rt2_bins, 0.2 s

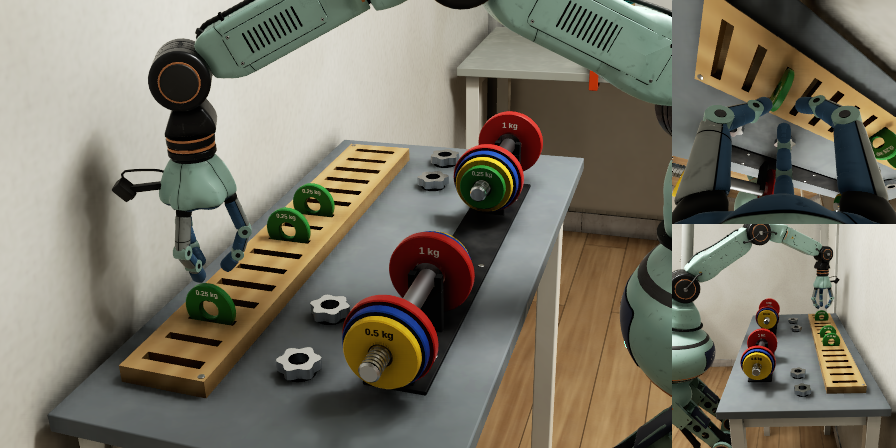R 561 262 106, -1 0 -100, -1 -100 0, 31, tips 0 -24 147, 20 12 146, -20 12 146. Base. Camera 0 1163 635, 35 -84 -42, -93 -36 -6

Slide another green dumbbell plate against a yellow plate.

0 129 128 125 128 128 128 198 128 128 128 128 128 128 128 128 128 128 128 128
